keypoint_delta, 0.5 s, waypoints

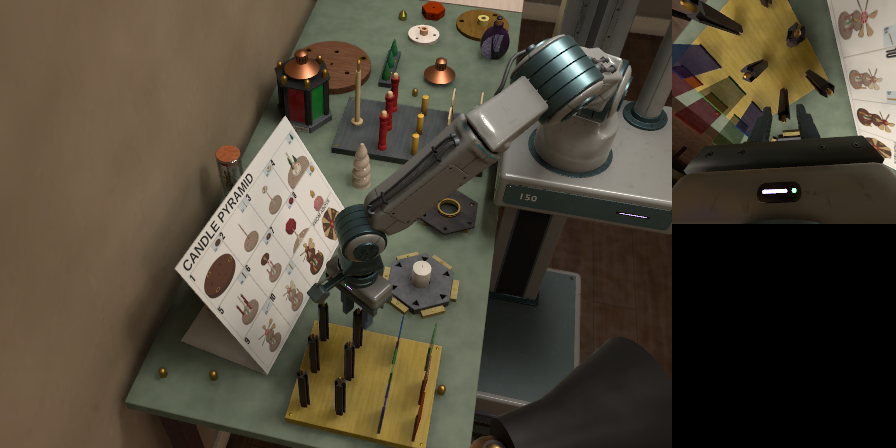R 33 1018 666, 0 100 0, -72 0 70, 35. Base. Camera 1145, 0 76 65, 100 0 0

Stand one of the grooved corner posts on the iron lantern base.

R500535501500501500500501500
